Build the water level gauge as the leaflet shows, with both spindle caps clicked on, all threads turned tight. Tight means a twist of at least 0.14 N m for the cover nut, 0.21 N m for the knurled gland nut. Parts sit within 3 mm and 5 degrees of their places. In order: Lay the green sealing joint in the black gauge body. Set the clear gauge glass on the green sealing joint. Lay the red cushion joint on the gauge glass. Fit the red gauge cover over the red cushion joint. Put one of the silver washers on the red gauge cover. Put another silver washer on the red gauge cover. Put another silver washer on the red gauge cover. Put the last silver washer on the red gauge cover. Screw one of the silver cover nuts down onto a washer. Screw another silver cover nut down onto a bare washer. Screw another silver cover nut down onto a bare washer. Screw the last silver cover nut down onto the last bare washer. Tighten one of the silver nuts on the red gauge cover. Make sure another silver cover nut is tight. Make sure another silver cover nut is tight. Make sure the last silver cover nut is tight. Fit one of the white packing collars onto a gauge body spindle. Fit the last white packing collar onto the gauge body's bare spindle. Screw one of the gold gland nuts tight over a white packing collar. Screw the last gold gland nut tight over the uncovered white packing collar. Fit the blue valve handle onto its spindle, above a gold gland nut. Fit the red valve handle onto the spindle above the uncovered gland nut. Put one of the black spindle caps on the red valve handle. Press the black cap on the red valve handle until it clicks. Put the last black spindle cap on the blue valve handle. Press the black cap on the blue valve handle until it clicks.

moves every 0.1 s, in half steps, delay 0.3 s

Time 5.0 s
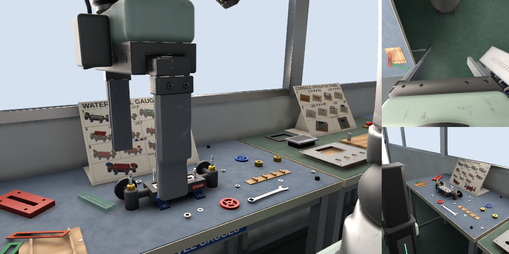C514 R491525309500600500550500414110e573462347

hold
R500494500
R500480500e500482500
R500464500e500464500
R500456500e500456500
R500456500e500458500
R500462500e500460500
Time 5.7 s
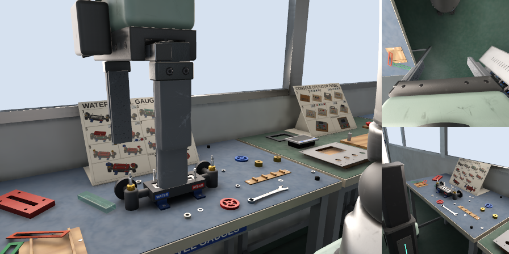C514 R491521309500600500550500414110e573460347

R500476500e500466500
hold
hold
hold
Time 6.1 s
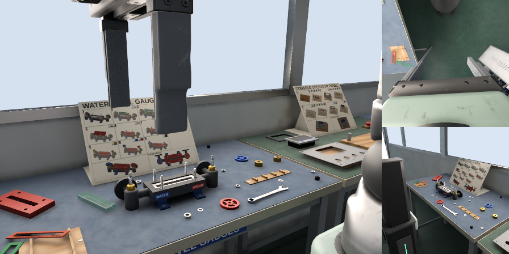C514 R491512309500600500550500414110e573451347

hold
hold
B500500498
B500500490
B500500478
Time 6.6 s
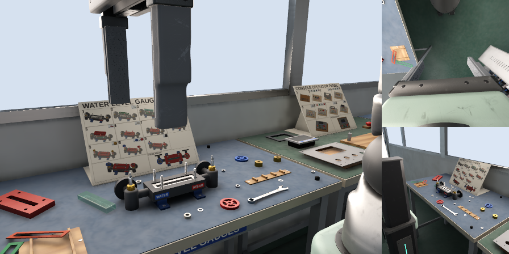C514 R491512309500600500550500414110e573449347

B500500466
B500500454
B500500444
B500500436
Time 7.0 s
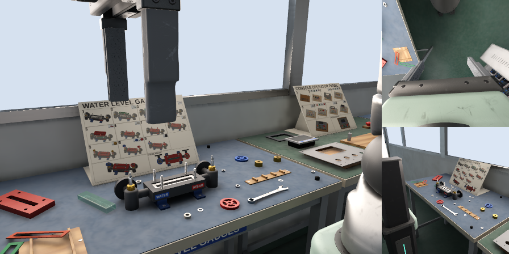C514 R488512314500600500546500411110e572449348

B500500430
B500500427
B500500426
B500500427
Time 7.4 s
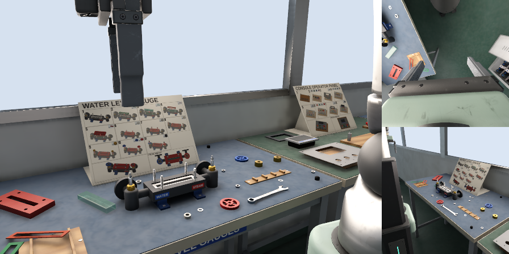C514 R482512334500600500530500404110e571449352

B500500431
B500500437
B500500444
B500500454
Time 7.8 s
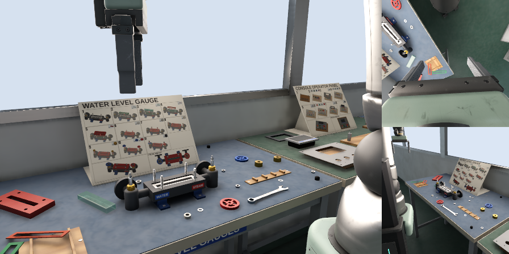C514 R479512360500600500507500400110e570449358

B500500465
B500500477
B500500490
hold
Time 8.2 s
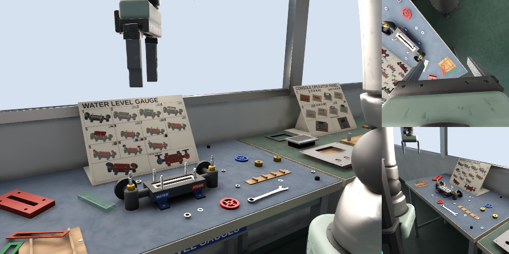C514 R481512379500600500491500400110e570449363

hold
R486514497500490500497 B500500499
R467530493500478500491
R445548489500466500500
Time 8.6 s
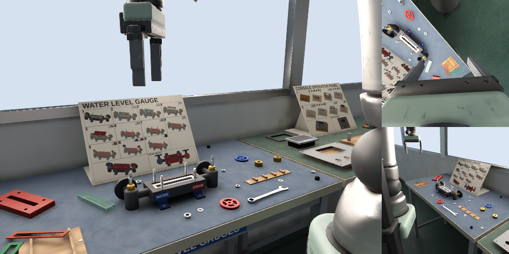C514 R482512383500600500488500401110e570449364

R430562486500456500493
R422574485500450500500
R416578483500446500493
R414578484500446500500
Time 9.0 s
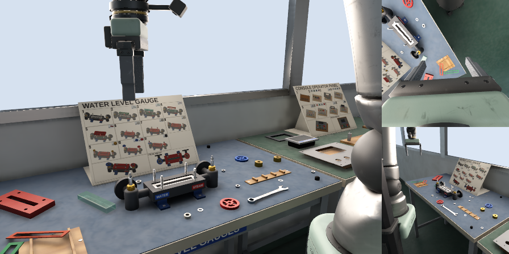C514 R473520381500600500508500400094e563450365

R412578482500444502494
R414578484500444502500
R414578484500444502493
R412580484500444502500
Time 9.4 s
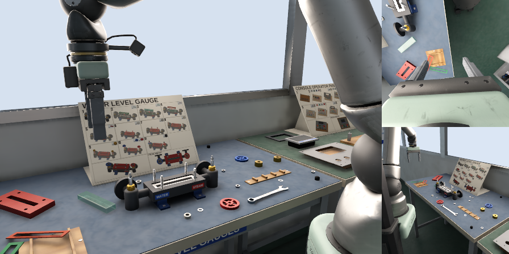C514 R454537378501600500547500412081e544458368

R414578484500446500493
R414578482500446500500
R412580482500444502493
R414580484500444502500
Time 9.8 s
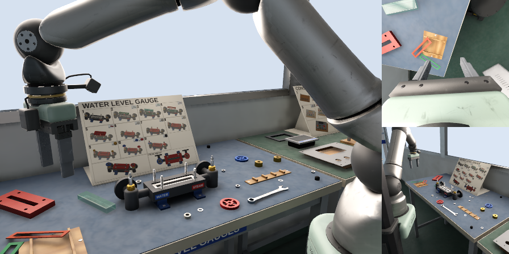C514 R435555374501600500580500440067e524471371

R416578485500446502495
R425576487500452502500
R435570488500460502500
R457556492500474502500
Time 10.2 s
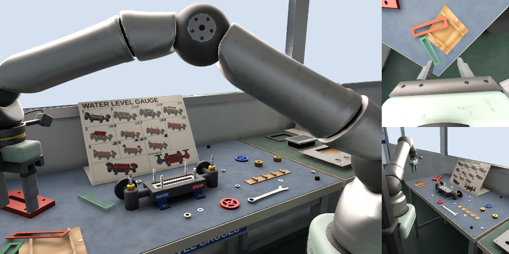C514 R416572370501600500598499479055e506492372

R478542496500486500500
R492520499
hold
R500498502500500502500
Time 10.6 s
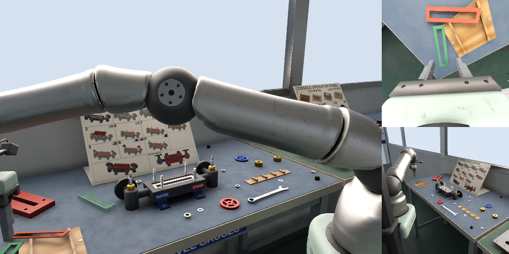C514 R404586368501600500600499505055e494516369

hold
hold
hold
hold
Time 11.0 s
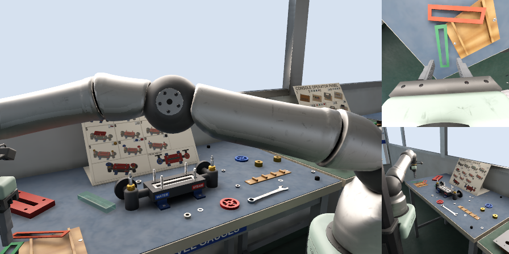C514 R404588368500600500600500506055e493520368

R497524494502500500497
R493548491504500500495
R493566489504500500500
R495564492504500502500
R497550494
